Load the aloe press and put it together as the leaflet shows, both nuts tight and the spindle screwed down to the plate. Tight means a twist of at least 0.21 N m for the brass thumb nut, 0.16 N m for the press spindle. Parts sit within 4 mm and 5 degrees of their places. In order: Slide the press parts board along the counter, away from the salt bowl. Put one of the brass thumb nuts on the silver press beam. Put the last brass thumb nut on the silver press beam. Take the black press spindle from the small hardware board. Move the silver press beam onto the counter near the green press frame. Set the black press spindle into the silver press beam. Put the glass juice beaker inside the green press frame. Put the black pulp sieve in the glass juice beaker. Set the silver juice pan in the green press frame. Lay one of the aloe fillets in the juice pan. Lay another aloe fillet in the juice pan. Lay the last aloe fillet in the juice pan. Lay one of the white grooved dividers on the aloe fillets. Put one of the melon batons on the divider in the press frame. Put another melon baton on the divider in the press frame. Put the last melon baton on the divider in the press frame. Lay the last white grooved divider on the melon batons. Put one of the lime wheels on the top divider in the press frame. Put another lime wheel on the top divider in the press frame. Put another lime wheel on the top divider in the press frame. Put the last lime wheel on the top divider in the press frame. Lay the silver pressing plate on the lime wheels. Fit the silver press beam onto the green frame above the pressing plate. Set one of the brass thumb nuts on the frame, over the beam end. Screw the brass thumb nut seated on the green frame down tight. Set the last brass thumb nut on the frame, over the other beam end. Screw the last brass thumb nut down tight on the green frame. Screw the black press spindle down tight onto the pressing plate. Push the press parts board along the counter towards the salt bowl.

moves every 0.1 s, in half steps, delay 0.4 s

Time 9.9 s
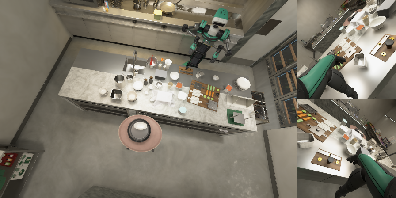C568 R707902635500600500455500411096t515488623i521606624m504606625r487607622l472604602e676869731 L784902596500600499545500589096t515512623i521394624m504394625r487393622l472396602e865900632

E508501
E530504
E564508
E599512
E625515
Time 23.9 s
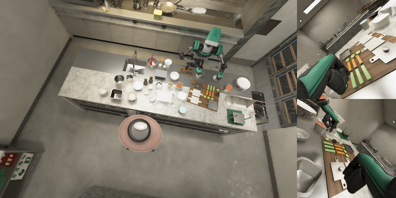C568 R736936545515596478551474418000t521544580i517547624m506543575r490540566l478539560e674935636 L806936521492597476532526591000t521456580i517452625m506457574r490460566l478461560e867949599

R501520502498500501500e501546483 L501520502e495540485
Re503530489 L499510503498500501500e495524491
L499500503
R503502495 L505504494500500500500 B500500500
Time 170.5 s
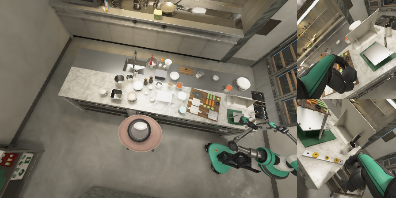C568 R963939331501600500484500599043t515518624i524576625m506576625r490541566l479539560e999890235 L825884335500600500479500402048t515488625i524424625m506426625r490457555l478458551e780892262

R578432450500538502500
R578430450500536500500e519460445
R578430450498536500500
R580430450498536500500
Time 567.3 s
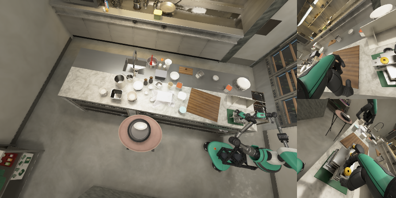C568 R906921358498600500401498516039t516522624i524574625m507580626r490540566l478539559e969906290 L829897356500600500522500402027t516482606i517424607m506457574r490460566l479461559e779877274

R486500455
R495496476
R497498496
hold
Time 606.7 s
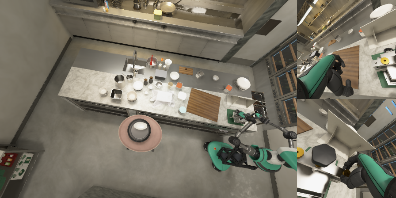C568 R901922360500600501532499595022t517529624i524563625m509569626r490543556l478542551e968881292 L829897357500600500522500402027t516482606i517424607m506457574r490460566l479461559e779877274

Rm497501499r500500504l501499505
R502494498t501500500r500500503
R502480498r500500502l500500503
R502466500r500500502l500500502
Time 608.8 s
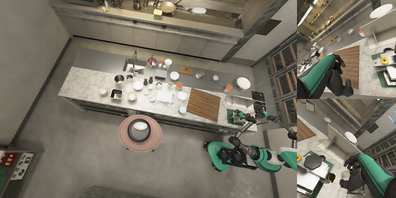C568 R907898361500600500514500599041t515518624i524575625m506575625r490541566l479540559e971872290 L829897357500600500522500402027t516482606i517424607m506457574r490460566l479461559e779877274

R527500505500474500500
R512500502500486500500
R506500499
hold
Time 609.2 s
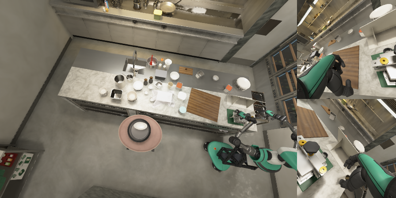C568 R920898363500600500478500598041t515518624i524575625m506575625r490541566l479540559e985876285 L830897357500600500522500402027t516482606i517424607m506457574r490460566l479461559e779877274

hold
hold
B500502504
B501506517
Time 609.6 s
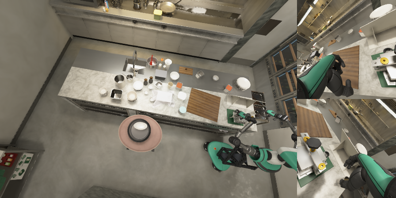C568 R922898363500600500469500595041t515518624i524575625m506575625r490541566l479540559e988878284 L829897357500600500522500402027t516482606i517424607m506457574r490460566l479461559e779877274

R498500500 B501513535
B501520552
B501525563
B502526569
B502525567
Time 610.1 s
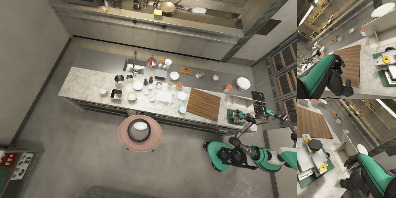C568 R918898364500600500467500594041t515518624i524575625m506575625r490541566l479540559e986878286 L825897355500600500525500403027t516482606i517424607m506457574r490460566l479461559e777877273

B501522558
B501516543
B501509524
hold
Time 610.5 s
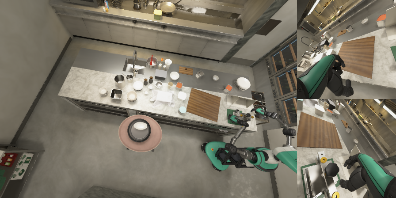C568 R882898368500600500451501587041t515518624i524575625m506575625r490541566l479540559e966878301 L793897343500600500541500409027t516482606i517424607m506457574r490460566l479461559e763877255

hold
hold
hold
hold
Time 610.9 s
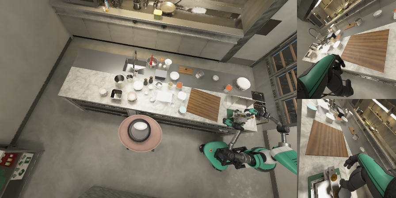C568 R862898367501600500442501582041t515518624i524575625m506575625r490541566l479540559e949878311 L776897332501600500550500414027t516482606i517424607m506457574r490460566l479461559e754877239

hold
hold
hold
R502502500
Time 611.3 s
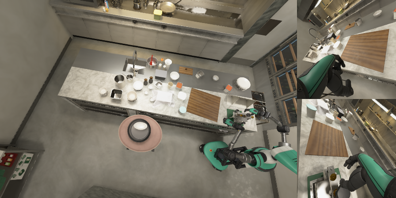C568 R863898367500600500442500582041t515518624i524575625m506575625r490541566l479540559e949878311 L777897333500600500550500414027t516482606i517424607m506457574r490460566l479461559e753877239

R502516500
R500534500
R500554500
R498562500
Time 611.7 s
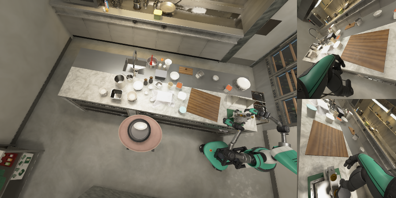C568 R863898367500600500442500582041t515518624i524575625m506575625r490541566l479540559e949878311 L777897333500600500550500414027t516482606i517424607m506457574r490460566l479461559e753877239

R500558500
R502542500
R502522500
hold
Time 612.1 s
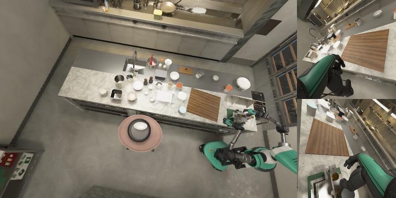C568 R863906367500600500442500582041t515518624i524575625m506575625r490541566l479540559e951881311 L777897333500600500550500414027t516482606i517424607m506457574r490460566l479461559e753877239

hold
hold
hold
R501510496
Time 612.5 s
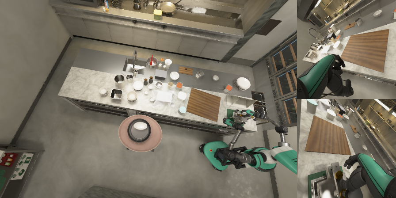C568 R863913367500600500442500582041t515518624i524575625m506575625r490541566l479540559e952885311 L777897333500600500550500414027t516482606i517424607m506457574r490460566l479461559e753877239

R501522492500500502500
R501530492
R503528496
R502526498
R500520500
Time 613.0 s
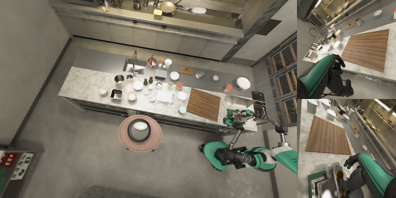C568 R863915367500600500442500582041t515518624i524575625m506575625r490541566l479540559e952886311 L777897333500600500550500414027t516482606i517424607m506457574r490460566l479461559e753877239

R500512500e504496499
Re504492499
R500500500502500500500
Rt500503500i500497500m500498501
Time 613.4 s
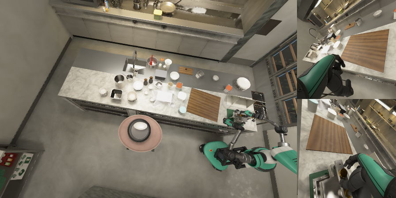C568 R863920366499600500442500582041t515518624i524575625m506575625r490541566l479540559e954889311 L777897333500600500550500414027t516482606i517424607m506457574r490460566l479461559e753877239

Rt500505500i500495500m500496500
Rt500505500i500495500m500495500
Rt500504500i500495500m500495500
Rt500504500i500495500m500495500
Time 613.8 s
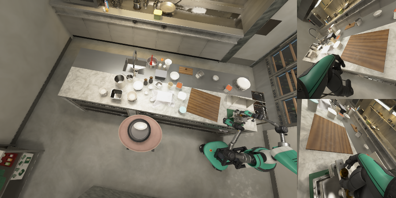C568 R863921366499600500442499582041t515519624i524575625m506575625r490541566l479540559e954888311 L777897333500600500550500414027t516482606i517424607m506457574r490460566l479461559e753877239

Rt500504500i500495500m500495500
Rt500504500i500495500m500495500
Rt500499500i500499500m500495500
Rt500499500m500495500
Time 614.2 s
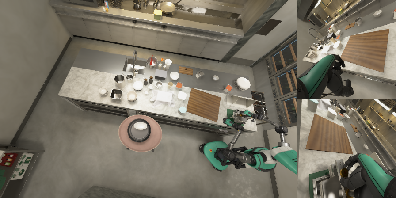C568 R863921366499600500442499582030t515524624i524568625m506569625r490541566l479540559e954888311 L777897333500600500550500414027t516482606i517424607m506457574r490460566l479461559e753877239

Rt500505499i499496499m500499499
Rt501512498i499494499m500499499r500500498l500500499
Rt501510498i499496499m500500499r500500497l500500497
Rt501509498i499495499m500498499
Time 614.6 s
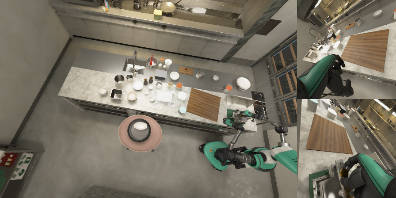C568 R863921366499600500442499582025t515525625i524566626m506564626r490541566l479540559e954888311 L777897333500600500550500414027t516482606i517424607m506457574r490460566l479461559e753877239

Rt501509498m500497499r500500497l501500498
Ri499494498r500500497l501501498
Rm500496499l501501498
Rt501509498r500500497l500500498
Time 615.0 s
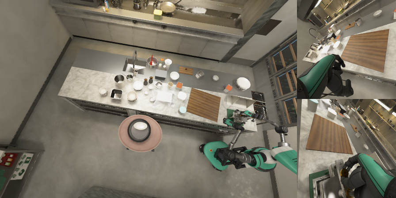C568 R863921366499600500442499582023t515527624i524566626m506564625r490541563l479540557e954888311 L777897333500600500550500414027t516482606i517424607m506457574r490460566l479461559e753877239

Rt501510498l500500498
R500488500i499494499r500501497l500500498
R500468500l500501498
R496448501500494500500i499493498
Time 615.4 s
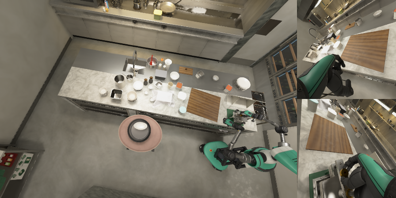C568 R863921366499600500442499582023t515527624i524565625m506564625r490541560l479540555e954888311 L777897333500600500550500414027t516482606i517424607m506457574r490460566l479461559e753877239

R491438503500486500500t501511497m500496498r500501499l500501499
R485446503500472500500
R481468505500452500500t501512497i499493498r499501499
R479488506500436500500r499501499
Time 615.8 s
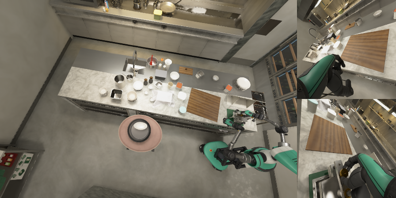C568 R863918366499600500442499582023t515527625i524566626m506564625r490541557l479541552e954887311 L777897333500600500550500414027t516482606i517424607m506457574r490460566l479461559e753877239

R476496508500430500500
R474498508500432500500
R475498506500438500500
R481504505500452500500
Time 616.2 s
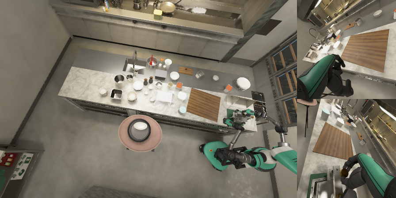C568 R860909367500600500424500565022t515527624i524565625m507564625r490542556l478542551e950884312 L777897333500600500550500414027t516482606i517424607m506457574r490460566l479461559e753877239

R489514502500472500500
R496516501502486500500
R500510500
hold
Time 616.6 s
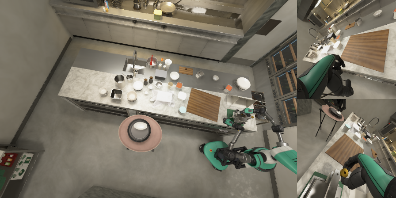C568 R856909368500600499404500530022t515527624i524565625m507564625r490543556l478542551e941886313 L777897333500600500550500414027t516482606i517424607m506457574r490460566l479461559e753877239

hold
hold
hold
R500500500
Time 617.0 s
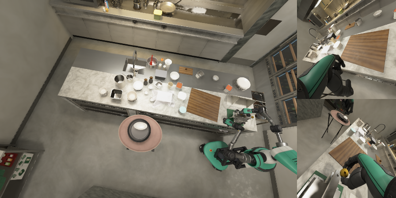C568 R854911369500600500401500516022t515527624i524565625m507564625r490543556l478542551e937888313 L777897333500600500550500414027t516482606i517424607m506457574r490460566l479461559e753877239

R500504500
R500508500
R500512500498500500500
R500512500
R500510498
R500510498
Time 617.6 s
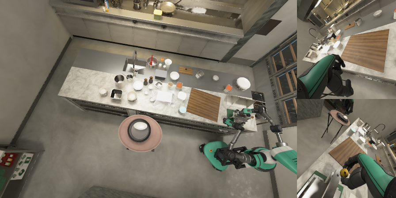C568 R854911369500600500401500516022t515527624i524565625m507564625r490543556l478542551e937888313 L777897333500600500550500414027t516482606i517424607m506457574r490460566l479461559e753877239

R500510500
R500510500
R500508500
R500510500
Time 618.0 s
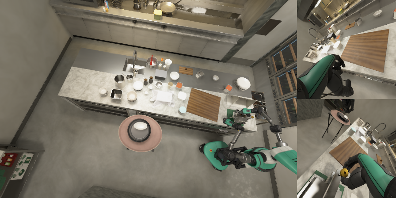C568 R854914369500600499401500516022t515527624i524565625m507564625r490543556l478542551e937889313 L777897333500600500550500414027t516482606i517424607m506457574r490460566l479461559e753877239

R500510500e504500499
R500512500e504500499
R500510500
R500510498
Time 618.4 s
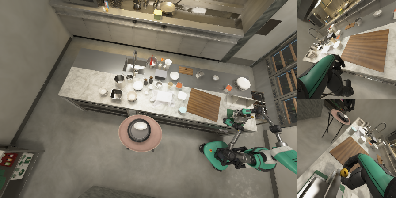C568 R854916369500600499401500516022t515527624i524565625m507564625r490543556l478542551e937890313 L777897333500600500550500414027t516482606i517424607m506457574r490460566l479461559e753877239

R500510498
R500510500
R500510500
R500508500
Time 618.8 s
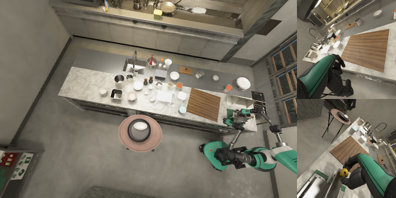C568 R854919369500600499401500516022t515527624i524565625m507564625r490543556l478542551e938891313 L777897333500600500550500414027t516482606i517424607m506457574r490460566l479461559e753877239

R500498500
hold
hold
hold
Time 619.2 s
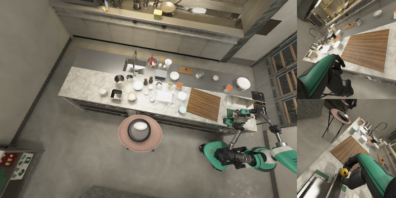C568 R854920369500600499401500516022t515527624i524565625m507564625r490543556l478542551e938892313 L777897333500600500550500414027t516482606i517424607m506457574r490460566l479461559e753877239

hold
hold
Rt502509498i499495499m499497499
Rt500503500i500499500m500499500
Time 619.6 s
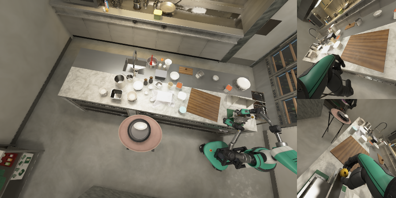C568 R854920369500600499401500516022t515527624i524565625m507564625r490543556l478542551e938892313 L777897333500600500550500414027t516482606i517424607m506457574r490460566l479461559e753877239

Rt500499500i500501500m500501500
Rt500499500i500501500m501502500
Rt500498500i500502500m500502500
Rt500498500i500502500m500503500
Rt500496500i500505500m500505500r500499502l500499501
R500500500t500497500m500505500r500500504l501498503
Rr500499503l501498506
Rr500499506
R499500494l500500502
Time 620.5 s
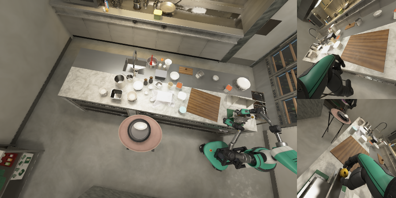C568 R854920369500600499401500516029t515524625i524568626m507567625r490543556l478542551e938892313 L777897333500600500550500414027t516482606i517424607m506457574r490460566l479461559e753877239

R497504469r500501503l500500502
R499506451t500501500r500500502
R513506470l500500502
R529502507
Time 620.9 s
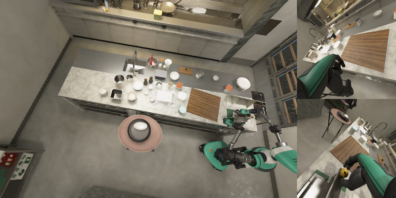C568 R853920369500600499401500516035t515521625i524572626m507572625r490541562l479539557e938892313 L777897333500600500550500414027t516482606i517424607m506457574r490460566l479461559e753877239

R533500544r500499501
R521500565l501500501
R505502572m498492499
R491502561500502500500i498494499m499492499
